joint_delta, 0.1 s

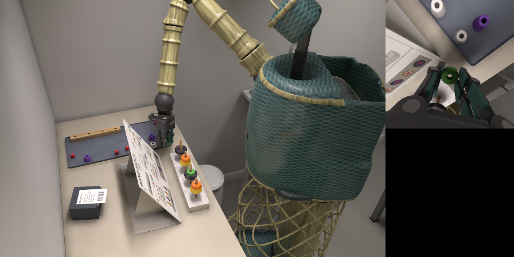R joints 135 24 14 131 -81 -27 111, 538 -223 969, 1 0 -100, -62 -78 -1, 33. Torso joints 766. Base. Camera 453 1080 2058, -3 -79 -61, -100 3 1

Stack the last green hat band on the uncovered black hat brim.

R516516527506528466395489 B500500500
